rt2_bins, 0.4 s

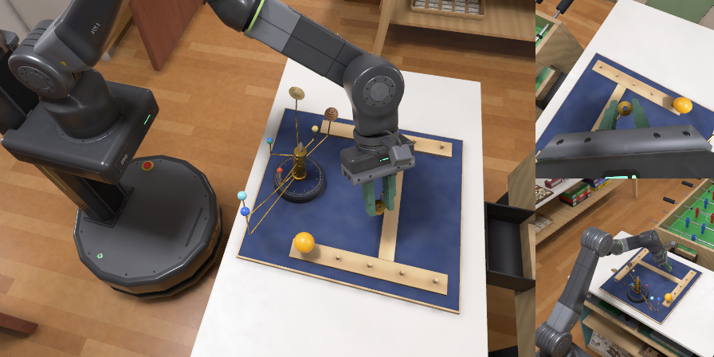R 765 -112 140, 29 -41 -87, -82 -57 0, 25. Camera 682 -452 758, -18 48 -86, 96 28 -4

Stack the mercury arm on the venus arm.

0 64 161 150 127 128 120 255
